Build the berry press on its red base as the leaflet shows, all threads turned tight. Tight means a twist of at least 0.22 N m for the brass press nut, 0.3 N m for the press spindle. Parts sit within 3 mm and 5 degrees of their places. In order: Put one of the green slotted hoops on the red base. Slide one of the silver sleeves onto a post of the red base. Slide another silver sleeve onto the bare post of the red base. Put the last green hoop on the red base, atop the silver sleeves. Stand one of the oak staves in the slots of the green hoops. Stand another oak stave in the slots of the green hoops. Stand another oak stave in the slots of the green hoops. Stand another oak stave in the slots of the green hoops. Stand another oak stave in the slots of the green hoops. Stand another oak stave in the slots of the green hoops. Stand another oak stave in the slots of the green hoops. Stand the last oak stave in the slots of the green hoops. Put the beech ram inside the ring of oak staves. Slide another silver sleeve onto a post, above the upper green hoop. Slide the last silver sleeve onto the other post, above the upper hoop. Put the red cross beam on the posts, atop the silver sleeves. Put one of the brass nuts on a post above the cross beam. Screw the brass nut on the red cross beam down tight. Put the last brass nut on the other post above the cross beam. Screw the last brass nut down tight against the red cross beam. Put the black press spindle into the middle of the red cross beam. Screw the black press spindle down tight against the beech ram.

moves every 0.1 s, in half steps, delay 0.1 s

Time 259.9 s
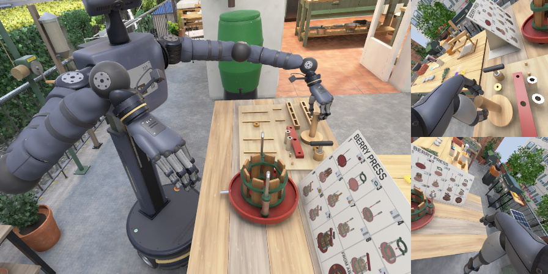C537 R474590344500600500581500442096t515488623i521606624m504606625r487607622l472604602e387584343 L610651477500600500458500591031t515476624i524430625m506431626r490460566l479461560e532590534

Lt500496500i500505500m500506500
Lt500496500i500505500m500506500
Lt500501500i500505500m500506500
Li500505500m500500499
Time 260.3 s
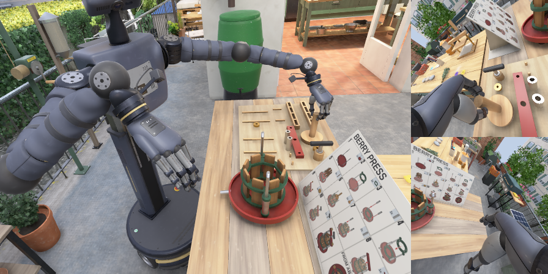C537 R474590344500600500581500442096t515488623i521606624m504606625r487607622l472604602e387584343 L610651477500600500458500591024t515475625i524437626m506437626r490460566l479461560e532590534

Lt500495499i500502499m500503498
Lt501486497i499502499m500504498r500500498l500499498
Lt501481495i499504498m500507497r500500497l501500497
Lt501486496m500506498
Lt501488497r500500497l501499497
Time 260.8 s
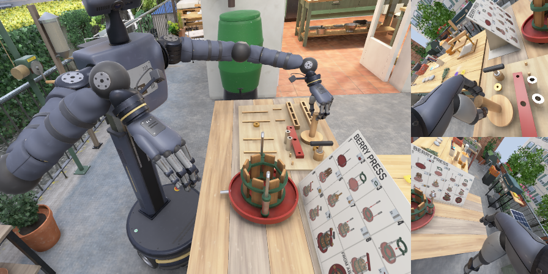C537 R474590344500600500581500442096t515488623i521606624m504606625r487607622l472604602e387584343 L610651477500600500458500591021t515472624i524436625m506437625r490460564l479461558e532590534

Lr500500497l501500497
hold
Lr500500497l500500498
L500498500
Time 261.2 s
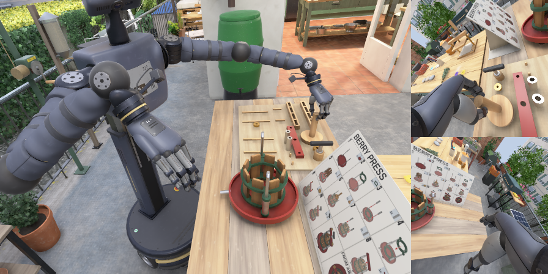C537 R474590344500600500581500442096t515488623i521606624m504606625r487607622l472604602e387584343 L610651477500600500458500591021t515473624i524437625m507437625r491460560l479461554e532590534

L500486500r499500497l500500498
L500470500
L499442496t501487497i499506499m499507498r499499498l500499498
L494418489e504460513
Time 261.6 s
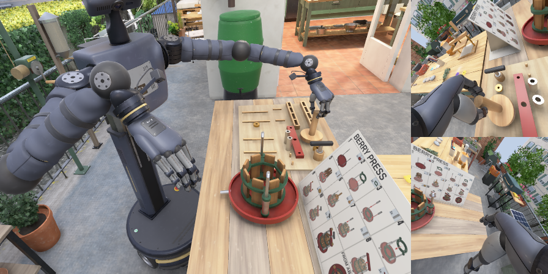C537 R474590344500600500581500442096t515488623i521606624m504606625r487607622l472604602e387584343 L610645477500600500458500591021t515473624i524436625m506437625r490460558l479460552e532588536

L481410462t501485496i499507498m500508497e505456507
L466414432t501484495i499508497r500499499l500499499e504460499
L456426410t501483495m500509496e507464485
L453438403r500498499
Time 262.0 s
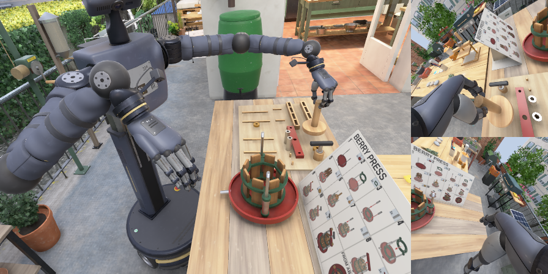C537 R474590344500600500581500442096t515488623i521606624m504606625r487607622l472604602e387585343 L604627464500600500458500591021t515472624i524437625m507437626r490459557l478459551e533579536

L450444401500502500500
L446446402
L439452403e505474462
L433458404e506472456
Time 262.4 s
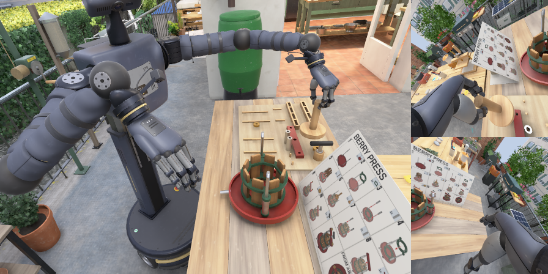C537 R474590344500600500581500442096t515488623i521606624m504606625r487607622l472604602e387584343 L592616443500600500459500591020t515472624i524437625m506437625r490457556l478459551e535574528

L426462406e504474458
L420466407e502478456
L415468412e500474457
L412472418
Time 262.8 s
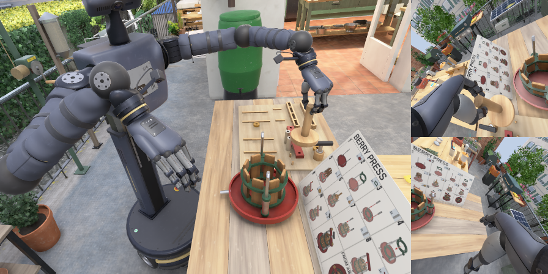C537 R474590344500600500581500442096t515488623i521606624m504606625r487607622l472604602e387585343 L575609423500600500459500591020t515472624i524437625m506437625r490457556l478459551e535568518

L409472421500502502500
L405472425
L401470430e492474456
L398472436e490470455
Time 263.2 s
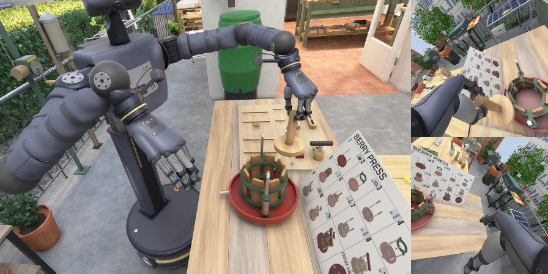C537 R474590344500600500581500442096t515488623i521606624m504606625r487607622l472604602e387585343 L555603407500600500459500591020t515472624i524437625m506437625r490457556l478459551e534563508

L403478443e488472455
L416490451
L441514466
L467534479
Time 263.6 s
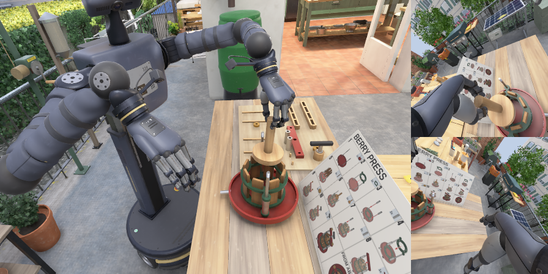C537 R473590344500600500581500442096t515488623i521606624m504606625r487607622l472604602e387585343 L537602396500600500459500591020t515472624i524437625m506437625r490457556l478459551e532560499

L487536493
L498524500
L500510502
hold
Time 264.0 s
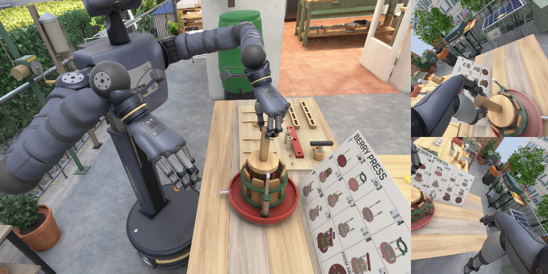C537 R474590344500600500581500442096t515488623i521606624m504606625r487607622l472604602e387585343 L535607395500600500459500591020t515472624i524437625m506437625r490457556l478459551e532562498

hold
L500498500
hold
hold
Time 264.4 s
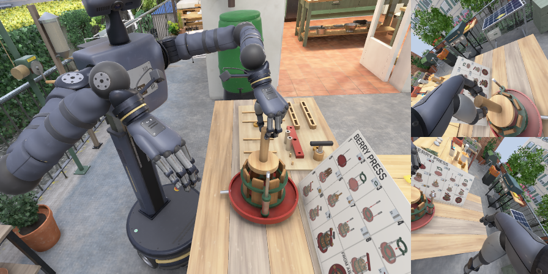C537 R474590344500600500581500442096t515488623i521606624m504606625r487607622l472604602e387585343 L535607395500600500459500591020t515472624i524437625m506437625r490457556l478459551e532562498

hold
L500508502499500496500
L499522504497500493500
L499542504
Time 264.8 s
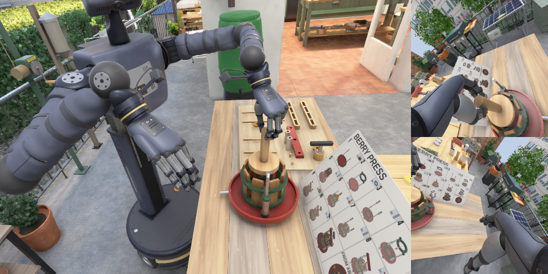C537 R474590344500600500581500442096t515488623i521606624m504606625r487607622l472604602e387585343 L535610395502600499460501591020t515472624i524437625m506437625r490457556l478459551e533563498

L502558502m500508497e504524503
L500568502e503526505
L500570502e502530498
L500570500
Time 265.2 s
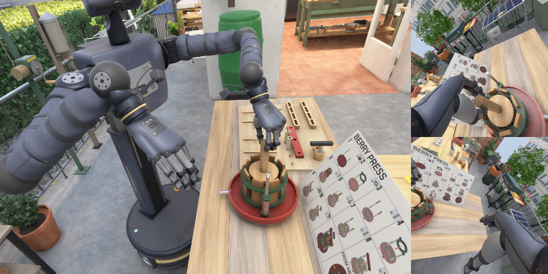C537 R474590344500600500581500442096t515488623i521606624m504606625r487607622l472604602e387585343 L535624396502600499460502591021t515472624i524437625m507437625r490457556l478459551e533569499

L500568500498500500500
L500564502
L500556502
L500544500
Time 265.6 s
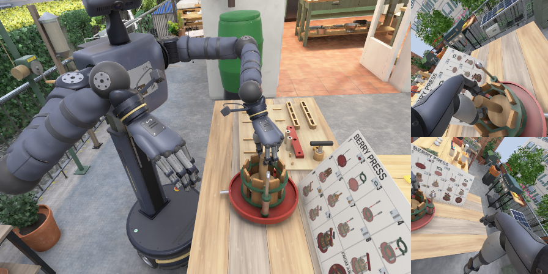C537 R474590344500600500581500442096t515488623i521606624m504606625r487607622l472604602e387585343 L535638396502600499459502591021t515472624i524437625m507437625r490457556l478459551e533577498

L498532500
L498520500
L500514500e499502496
L500508502
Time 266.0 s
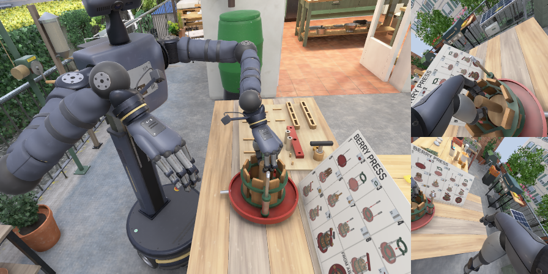C537 R474590344500600500581500442096t515488623i521606624m504606625r487607622l472604602e387584343 L535644395502600499460502591021t515472624i524437625m507437626r490457556l478459551e533580497

hold
hold
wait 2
L502498500
L502500498502500502500
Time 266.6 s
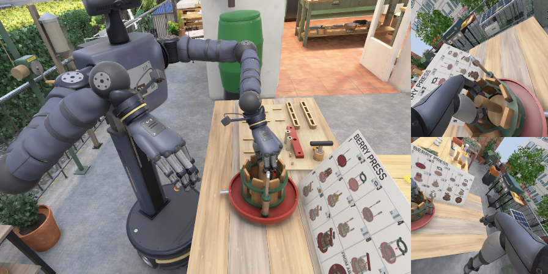C537 R474590344500600500581500442096t515488623i521606624m504606625r487607622l472604602e386584343 L535644396502600498460502591021t515472624i524437625m507437626r490457556l478459551e533580498

L502500498
Lt501487497i498506498m500506498
L502500500500500502500t500496499i499502499m500502499
Lt500501500i500499500m500499500
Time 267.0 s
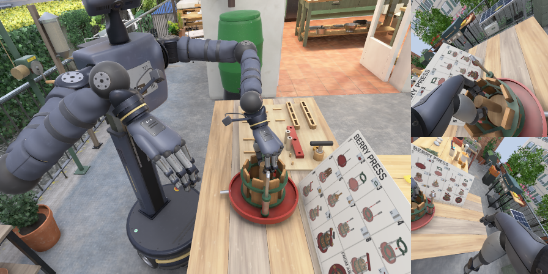C537 R474590344500600500581500442096t515488623i521606624m504606625r487607622l472604602e386584343 L536644395501600499460501591021t515473624i524437625m507437626r490457556l478459551e533580497

Lt500502500i501498500m500498500
Lt500503500i501497500m500497500
Lt500504500i500496500m500496500
Lt500506500i500493500m500491500r500501502l500500503
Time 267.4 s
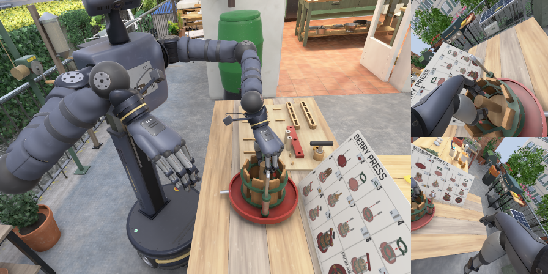C537 R474590344500600500581500442096t515488623i521606624m504606625r487607622l472604602e386584343 L536644395501600499459501591028t515476624i525433625m507433626r490457556l478459551e533580497

Lt500504500i499494500m500493500r500502506l500501503
Lt500502500r500501504l501502506
Lr500501503l500501503
Lr500502504
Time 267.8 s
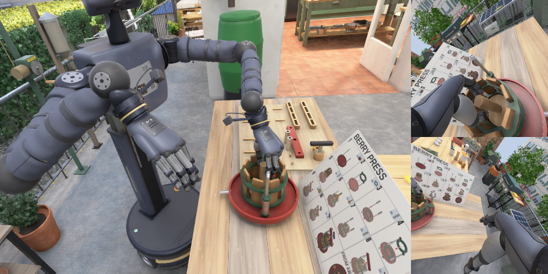C537 R474590344500600500581500442096t515488623i521606624m504606625r487607622l472604602e386584343 L536644395501600499459501591038t515480624i524427625m507427626r490459561l478460556e533580497

Ll500500502
hold
Lr500500502
Lr500499501l501500502
L500498500r500499501
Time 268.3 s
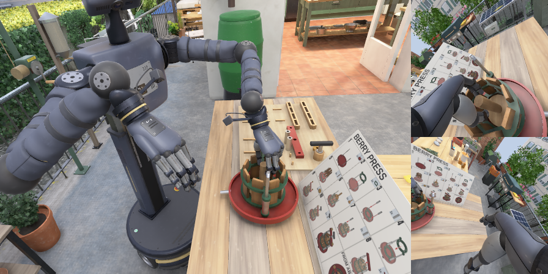C537 R474590344500600500581500442096t515488623i521606624m504606625r487607622l472604602e386584343 L536644395501600499459501591038t515480624i524427625m507426626r490461565l478460558e533580497

L500488500r500499501
L500472500
L505446505
L515430515l500501500
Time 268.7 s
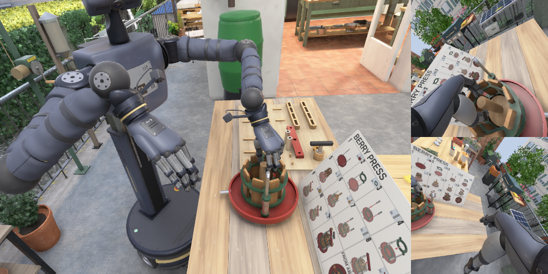C537 R474590344500600500581500442096t515488623i521606624m504606625r487607622l472604602e386584343 L536638396501600499459501591038t515480624i524427625m507426626r490460566l479460559e533577498

Re498500500 L545446541e508470542
L575480567t500499500i500499500m500501499e510488563
L588508582t500495499i500502500m499503499r500500499e508504575
L587524588t500499500i500499500m500501500r500501500e506512574
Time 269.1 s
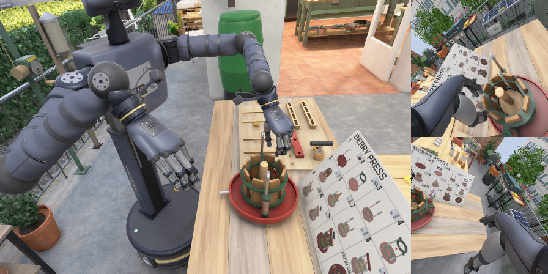C537 R473590344500600500581500442096t515488623i521606624m504606625r487607622l472604602e386584343 L550632408501600499460501591036t515479624i524427625m507428625r490460566l479461559e535574511

L580538591502500500500t500494499i500502500m500503500r500500499
L570544593t500502500i500500501m500499500r500500501
L561546595m500499500
L556550600t500503501
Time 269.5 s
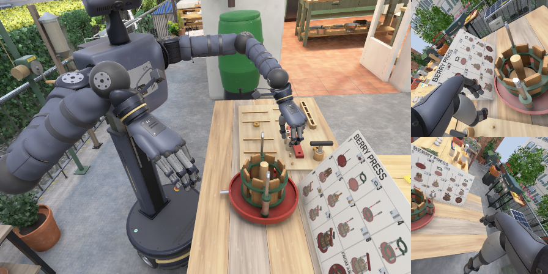C537 R474590344500600500581500442096t515488623i521606624m504606625r487607622l472604602e387584343 L566641428501600500460501591034t515477624i524428626m506428625r490460566l479461559e535579527

L549552603500498500500e486516571
L541550604i500500499e482514570
L532546598e482510564
L526540588
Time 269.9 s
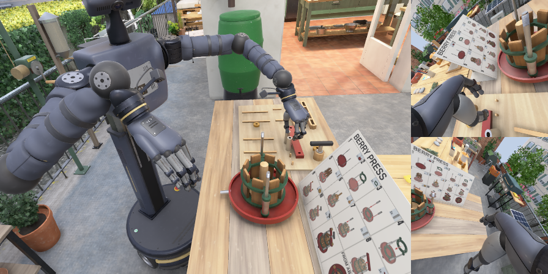C537 R474590344500600500581500442096t515488623i521606624m504606625r487607622l472604602e386584343 L575652450500600499459501591036t515479625i524428625m506428625r490460567l479461559e532582541

L519536569502500500500
L513534549
L507530528
L502522511
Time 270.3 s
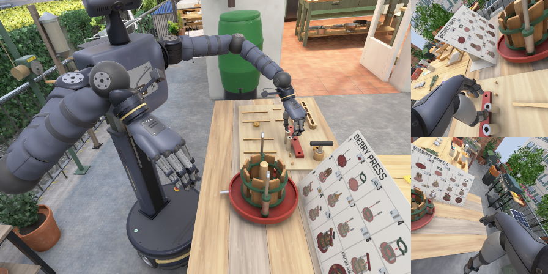C537 R474590344500600500581500442096t515488623i521606624m504606625r487607622l472604602e387584343 L578659462500600500459500591036t515479625i524428625m506428625r490460567l479461559e529585548

L500510500
hold
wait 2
L500500500
hold
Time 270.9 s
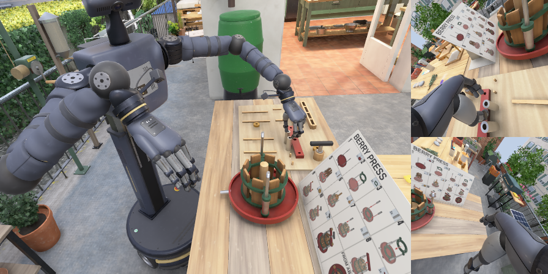C537 R474590344500600500581500442096t515488623i521606624m504606625r487607622l472604602e387584343 L578660462500600500459500591036t515479625i524428625m506428625r490460567l479461559e529585547

hold
L500510500
L500522500
L500534500
L500538500
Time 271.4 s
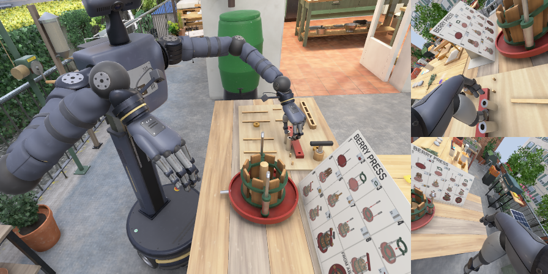C537 R474590344500600500581500442096t515488623i521606624m504606625r487607622l472604602e387584343 L578665462500600500459500591036t515479625i524428625m506428625r490460567l479461559e529587546

L500532500
L500520500
L500510500
hold
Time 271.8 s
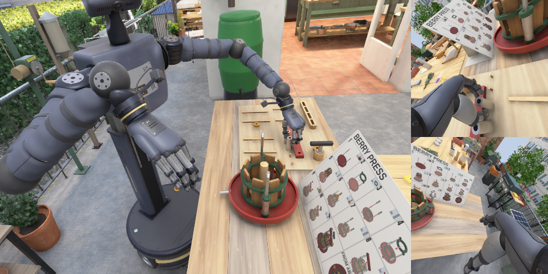C537 R474590344500600500581500442096t515488623i521606624m504606625r487607622l472604602e387584343 L578670462500600500459500591036t515479625i524428625m506428625r490460567l479461559e529590545

L500500500
Lt500495500i500503500m500504500
Lt500494500i500504500m500505500
hold
Lt500495500i500504500m500505500
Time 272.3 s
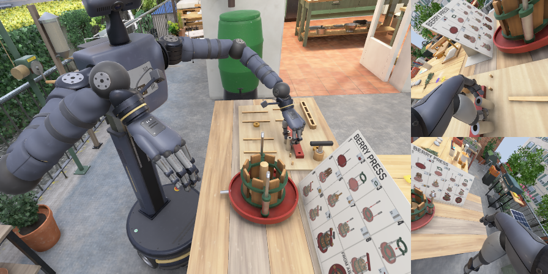C537 R474590344500600500581500442096t515488623i521606624m504606625r487607622l472604602e387584343 L578670462500600500459500591028t515474625i524431625m506431625r490460567l479461559e529590545

Lt500495500i500504500m500505500
Lt500495500i500504500m500505500
Lt500495500i500504500m500505500
Lt500495500i500504500m500505500
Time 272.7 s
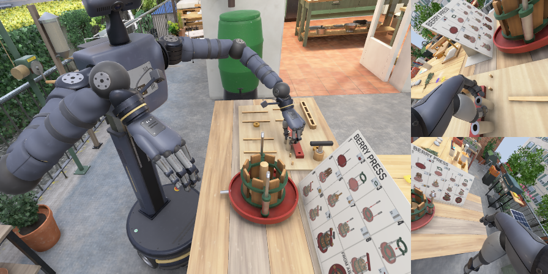C537 R474590344500600500581500442096t515488623i521606624m504606625r487607622l472604602e387584343 L578670462500600500459500591018t515469625i524435625m506437625r490460567l479461559e529590545

Lt500500499i500504500m499500500
Lt500498499i500499500m500501499
Lt500492497i499501499m500503498r500500499
Lt501486497i499503499m500506498r500500497l501499498
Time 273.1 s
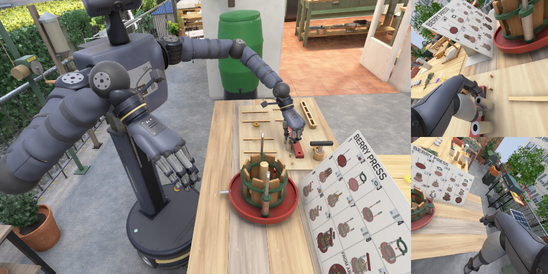C537 R474590344500600500581500442096t515488623i521606624m504606625r487607622l472604602e387584343 L578670462500600500459500591017t515469624i524437625m506438625r490460567l479461559e529590545

Lt501488497i499505499
Lt500490497r500500497l501500497
Lr500500497l500500497
Lt500491497r500500497
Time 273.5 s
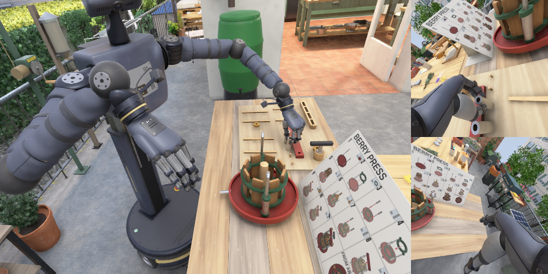C537 R474590344500600500581500442096t515488623i521606624m504606625r487607622l472604602e387584343 L578670462500600500459500591014t516466624i524437625m506438625r490460563l479461557e529590545

Lr500500497l500500498
L500498500r500500497l500499498
L500486500
L500470500r500499497l500499498
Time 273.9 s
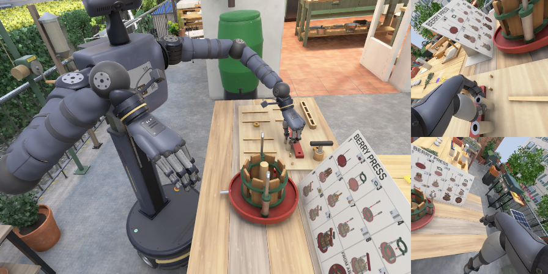C537 R474590344500600500581500442096t515488623i521606624m504606625r487607622l472604602e387584343 L578670462500600500459500591014t516467624i524437625m506439625r490460560l479460554e529589545

L499442496
L492420488e499462514
L479410461r500499499l500499499e507460495
L466416432t500489497i499506498m500506497l500499499e510466480
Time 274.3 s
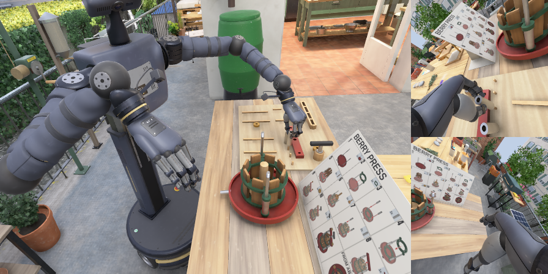C537 R474590344500600500581500442096t515488623i521606624m504606625r487607622l472604602e387584343 L577656460501600500459500591014t516467624i524437625m506439625r490459557l478459552e530583547

L456428410t500488496m500507497r499499499e516472460
L452438401t500486496i499507498r499499499
L448444398
L448444398r500498499
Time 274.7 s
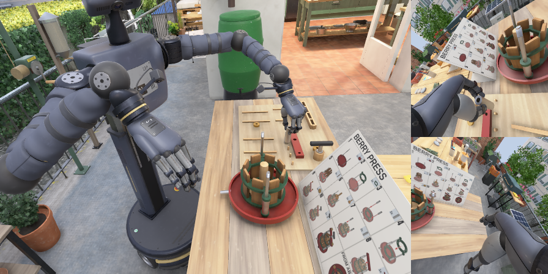C537 R474590344500600500581500442096t515488623i521606624m504606625r487607622l472604602e387584343 L568641440500600500459500591013t515466624i524437625m506439625r490458556l478458551e534578535

L448446398t500491497i499504498m500505498e515476423
L448444398e510474418
L448444398e504472415
L448444398498502500500i499504499e499470410
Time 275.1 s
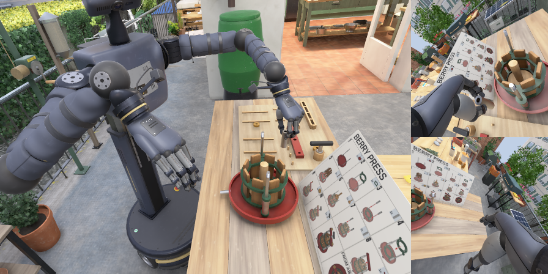C537 R474590344500600500581500442096t515488623i521606624m504606625r487607622l472604602e386584343 L556629418500600500459500591014t515467624i524437625m506439625r490457556l478458551e536572517

L450444399e493472409
L450444399e486472404
L448444400e479470400
L450446401e472472403
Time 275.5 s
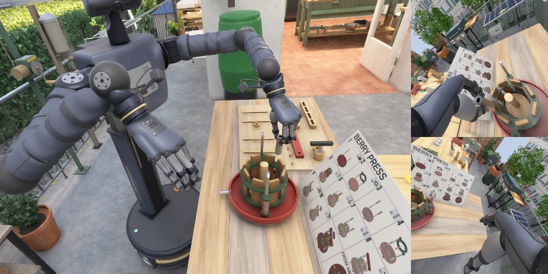C537 R474590344500600500581500442096t515488623i521606624m504606625r487607622l472604602e387585343 L545617396500600500460500591014t515467624i523437625m506439625r490457556l478458551e533566497

L453448407e467476408
L457456416e463480416
L466468432
L475482450
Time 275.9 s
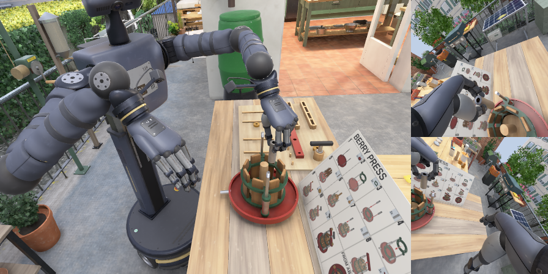C537 R473590344500600500581500442096t515488623i521606624m504606625r487607622l472604602e387584343 L535607377500600500460500591014t515467624i523437625m506439625r490457556l478458551e525562478

L485500473
L494512489
hold
hold
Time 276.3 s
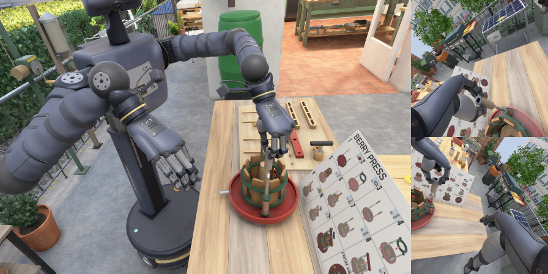C537 R474590344500600500581500442096t515488623i521606624m504606625r487607622l472604602e387584343 L533607371500600500459500591014t515467624i523437625m506439625r490457556l478458551e523563474

hold
hold
hold
hold
L502504500
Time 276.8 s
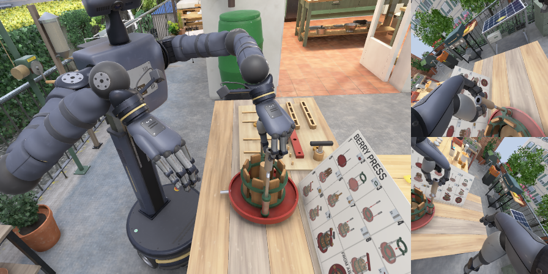C537 R474590344500600500581500442096t515488623i521606624m504606625r487607622l472604602e387584343 L533607371500600500460501591014t515467624i523437625m506439625r490457556l478458551e523563475

L502508500
L502510500
L500506500
L500506500
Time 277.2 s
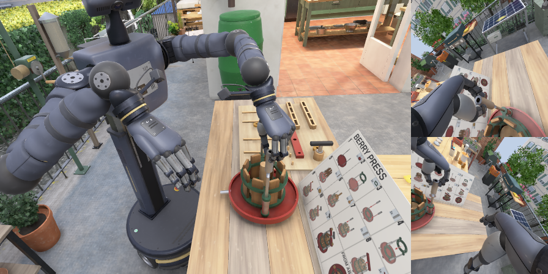C537 R474590344500600500581500442096t515488623i521606624m504606625r487607622l472604602e387584343 L533609371500600500460501591014t515467624i523437625m506439625r490457556l478458551e523564474

L500508502
L500514502
L500516500
L500512500
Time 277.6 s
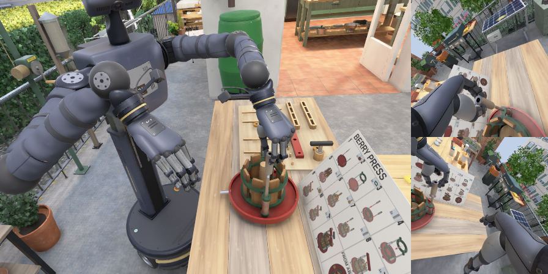C537 R474590344500600500581500442096t515488623i521606624m504606625r487607622l472604602e387584343 L533612371500600500460500591014t515467624i523437625m506439625r490457556l478458551e523565475

hold
hold
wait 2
L500512502
L498528502498500498500
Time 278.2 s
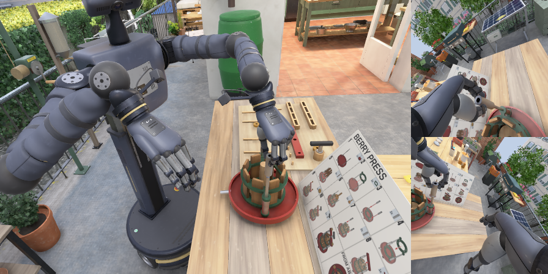C537 R474590344500600500581500442096t515488623i521606624m504606625r487607622l472604602e387584343 L533612371500600500460501591014t515467624i523437625m506439625r490457556l478458551e523566475

L498550502e504518503
L498564502498500498500e504524503
L500572502e502530498
L500570500
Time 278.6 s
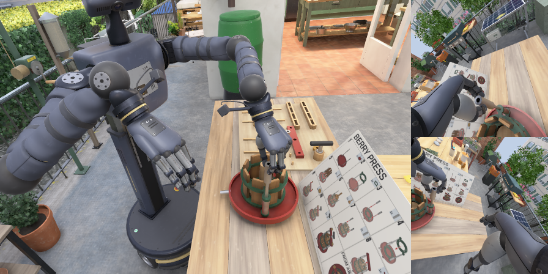C537 R474590344500600500581500442096t515488623i521606624m504606625r487607622l472604602e387584343 L533624371502600499460502591014t515467624i523437625m506439625r490457556l478458551e524571475

L498558500
L500542500
L500528502
L500520502t500493498i500503499m500504498
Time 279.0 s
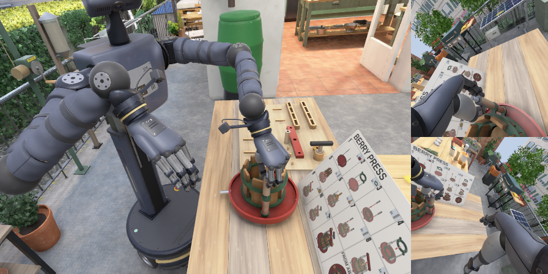C537 R474590344500600500581500442096t515488623i521606624m504606625r487607622l472604602e387585343 L533636371502600499460502591014t515467624i523437625m506439625r490457556l478458551e524576474

L500510500t500498500i500501500m500502500
Lt500501500i500499500m500499500
Lt500502500i500498500m500498500
Lt500503500i500496500m500496500
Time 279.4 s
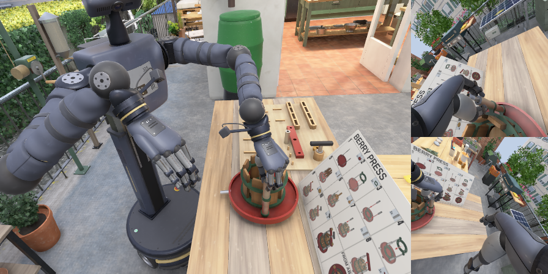C537 R474590344500600500581500442096t515488623i521606624m504606625r487607622l472604602e387585343 L533637371502600498460502591016t515468625i524436625m506438625r490457556l478458551e524577474

Lt500504500i500495500m500495500
Lt500507500i500494500m500493500r500502504l500501501
Li500497500r500501503l501502505
Lr500502507l500501504
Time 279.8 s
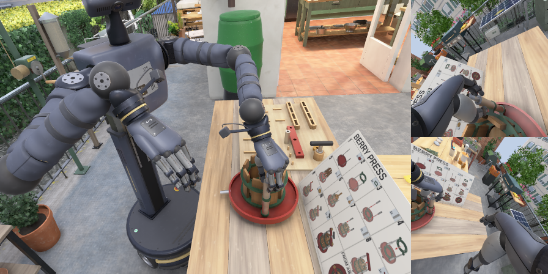C537 R474590344500600500581500442096t515488623i521606624m504606625r487607622l472604602e387585343 L533638371502600498460502591028t515474624i524430625m506432625r490458558l478459552e524577474

Lr500501504l500501503
Lt500501500r500500504l500500502
Lr500500502
Lr500500502l501500502
